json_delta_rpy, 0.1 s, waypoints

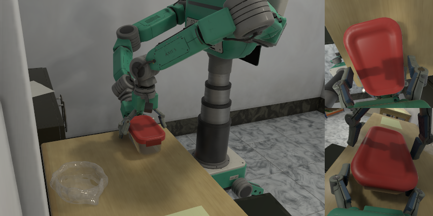R 482 263 16, 1 87 -50, 100 -1 0, 116. L 484 304 51, 0 0 -100, 100 -1 0, 116. Base. Camera 816 1172 543, -38 -83 -40, -92 40 3

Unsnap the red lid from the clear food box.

{"right": {"position": {"x": -0.1, "y": -0.7, "z": 0.7}, "rotation": {"roll": -0.4, "pitch": -0.2, "yaw": 0.3}, "grip": 0.65}, "left": {"position": {"x": 0.0, "y": 0.1, "z": 0.1}, "rotation": {"roll": 0.0, "pitch": 0.4, "yaw": 0.1}, "grip": 0.65}, "base": {"forward": 0.2, "left": 0.6, "turn_left": 0.0}}
